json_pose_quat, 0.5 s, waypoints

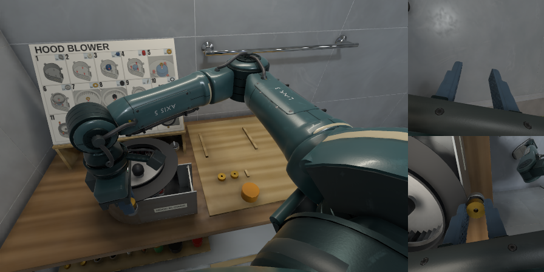R 371 -64 938, 0 1 -100, -92 39 0, 25. L -144 375 396, -42 -10 -90, -75 59 29, 41. Base. Head -40 40. Camera 94 -54 1314, 59 -49 -64, -64 -77 0
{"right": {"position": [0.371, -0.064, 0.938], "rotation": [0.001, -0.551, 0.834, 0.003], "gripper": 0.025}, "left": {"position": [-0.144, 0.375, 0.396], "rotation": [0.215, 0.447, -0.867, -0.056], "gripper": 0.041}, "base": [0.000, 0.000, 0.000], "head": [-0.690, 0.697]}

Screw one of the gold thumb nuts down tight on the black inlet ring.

{"right": {"position": [0.371, -0.065, 0.938], "rotation": [0.000, -0.051, 0.999, 0.003], "gripper": 0.014}, "base": [-0.001, 0.000, -0.001]}
